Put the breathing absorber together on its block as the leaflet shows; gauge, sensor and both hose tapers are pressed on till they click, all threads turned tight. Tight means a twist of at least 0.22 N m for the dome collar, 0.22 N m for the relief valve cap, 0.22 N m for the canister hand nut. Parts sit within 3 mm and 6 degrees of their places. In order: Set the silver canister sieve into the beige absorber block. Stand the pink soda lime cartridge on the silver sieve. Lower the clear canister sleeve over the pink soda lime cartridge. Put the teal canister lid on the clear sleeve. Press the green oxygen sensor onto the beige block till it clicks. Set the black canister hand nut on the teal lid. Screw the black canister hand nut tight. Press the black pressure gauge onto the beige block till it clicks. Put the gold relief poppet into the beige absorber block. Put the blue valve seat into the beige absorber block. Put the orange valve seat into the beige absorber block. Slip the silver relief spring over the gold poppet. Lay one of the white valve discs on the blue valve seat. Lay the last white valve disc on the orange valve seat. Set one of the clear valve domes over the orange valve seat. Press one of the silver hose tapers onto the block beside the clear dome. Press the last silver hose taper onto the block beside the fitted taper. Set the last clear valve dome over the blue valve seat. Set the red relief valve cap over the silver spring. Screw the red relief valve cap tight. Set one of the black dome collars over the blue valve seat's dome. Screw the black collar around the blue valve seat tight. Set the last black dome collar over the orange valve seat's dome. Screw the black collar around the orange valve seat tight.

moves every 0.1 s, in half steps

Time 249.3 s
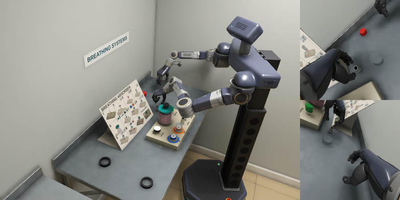C534 R536752688500600500422500438053t515513624i524581625m506581625r491541566l478540559e632695700 L526758624499600500588501453031t515476624i524430626m506430625r490460566l479461559e559703531

L482542508501492502500e509514521
L494524498
hold
hold
hold
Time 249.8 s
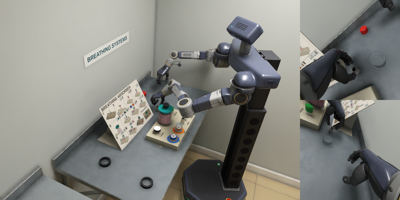C534 R536752688500600500422500438053t515513624i524581625m506581625r491541566l478540559e632695700 L524763624498600501589502455031t515476624i524430626m506430625r490460566l479461559e560705533

L501516496
L501532496t500496500i500505500m500504500
L501536498t500495500i500506500
L501532498i500506500m500504500
L502520499t500496500i500506499m500504500
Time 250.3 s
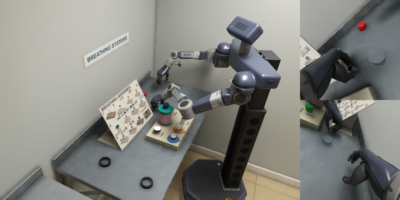C534 R536752688500600500422500438053t515513624i524581625m506581625r491541566l478540559e632695700 L524770624498600501589502455022t515472624i524436626m506434625r490460566l479461559e562709534

L503506497t500496500i500506499m500504500
Lt500496500i500506500m500504500
Lt500501500i499500500m500505500
Li499499500m500505500
Lt501498499i499503499m500499500
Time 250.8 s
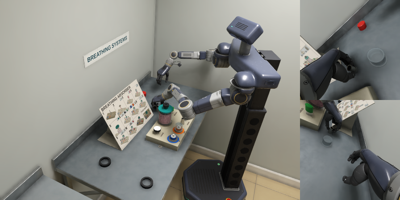C534 R536752688500600500422500438053t515513624i524581625m506581625r491541566l478540559e632695700 L524771624498600501589502455017t514472625i524439626m506440625r490460566l479461559e562709534

Lt501488498i499507499m500501499r500500499l500500499
Lt501483496i499509498m500504498r500500497l500500497
L502496499t501488497i499506498m500504498
L501482498500502500500t502489497i499507498m500505498r500500497
L501464498t502487496i499508497m499506497r500500497l501499498e491482496
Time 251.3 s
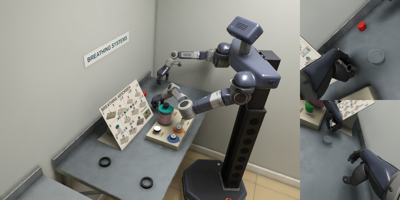C534 R536752688500600500422500438053t515513624i524581625m506581625r491541566l478540559e632695700 L524769624498600501589502455014t514469624i524440626m506439625r490460562l479461556e562709534

L504440493500508500500t502486496i498509497l501499498e484472483
L512420487500514500500t502485496r500500497l501499498e480466472
L526412470500518500500t502484495i498510497m500506498l500500498e483470454
L541418455500520500500t502483494r500499497l500500498e487476437
L555442438500520500500t503481494i498511496m500508497l500500498e497490425
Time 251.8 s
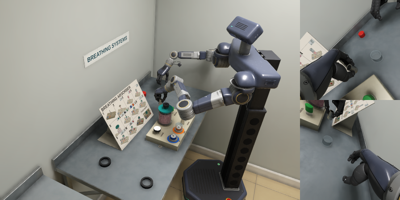C534 R536752688500600500422500438053t515513624i524581625m506581625r491541566l478540559e632695700 L530748617497600502582503442013t514468624i524440626m506439625r490459558l479460553e558701523

L570464427500520500500t503481493i498512495r500499498l500499498e507500417
L579476425501520498500e515506417
L585482427499520498500r499499499e519504420
L588486430499520498500l500499499e523504425
L590490432498520499500e527504428
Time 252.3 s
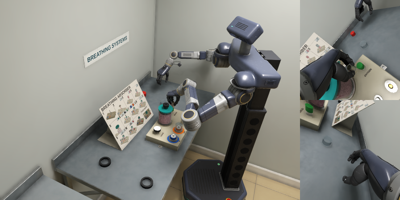C534 R536752688500600500422500438053t515513624i524581625m506581625r491541566l478540559e632695700 L552742597498600502570503428013t514468624i525441625m506439625r490458557l478458551e562702501

L589498434500522500500r500499499e533506428
L585510435501520498500e540510432
L569532448499518498500e540514440
L551550464499516498500e539516454
L528550480501512498500e530514471
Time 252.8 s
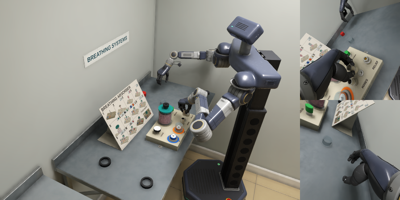C534 R537752688500600500422500438053t515513624i524581625m506581625r491541566l478540559e632695700 L569750584498600502556503418013t514468624i525441625m506439625r490458556l478458551e572705484

L510538492500506500500e516510486
L503520497
L502506499
hold
hold
hold
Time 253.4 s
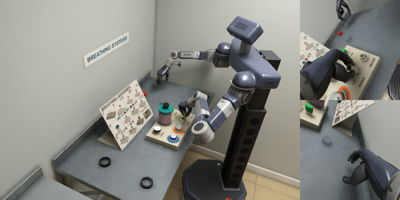C534 R536752688500600500422500438053t515513624i524581625m506581625r491541566l478540559e632695700 L570754584498600502555502417013t514468624i525441625m506439625r490458556l478458551e574707483

L503502497504500501500
L503506495506500500500
L503508495
L503510497t504481494i497512496r500499500
L502510499
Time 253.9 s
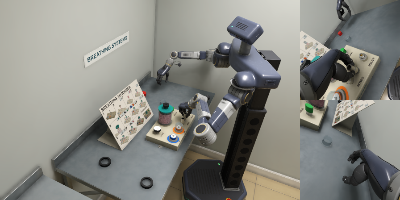C534 R536752688500600500422500438053t515513624i524581625m506581625r491541566l478540559e632695700 L570756583499600505555504417013t515468624i525441626m506440625r490457556l478458551e577708480

L501506498
L501502498
L502500499
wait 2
L502500499t504469487i496519492m500513494l500500501
L502502499t507456475i494526487m499520489
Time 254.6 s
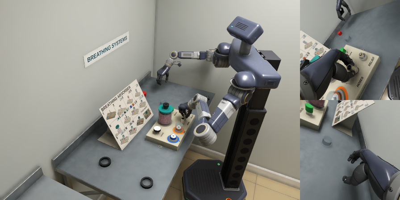C534 R536752688500600500422500438053t515513624i524581625m506581625r491541566l478540559e632695700 L570757584499600505555505417013t515468624i525441626m506440625r490457556l478458551e577708480

L502504499t507455474i494527486
L502506499t507454474i493527486m498521488
L502508499t508455474m498522488l501500500
L501510498
L501510496
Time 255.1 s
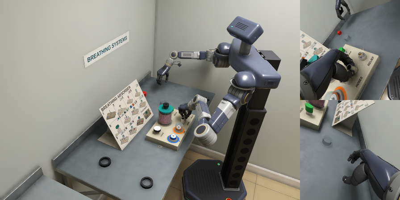C534 R536752688500600500422500438053t515513624i524581625m506581625r491541566l478540559e632695700 L570759584499600505555505417011t513467624i525442625m504441625r490457556l478458551e578709480

L501512496
L501518498
L501522498i493528485
L501528496498500499500t508455473i494525488
L501532496
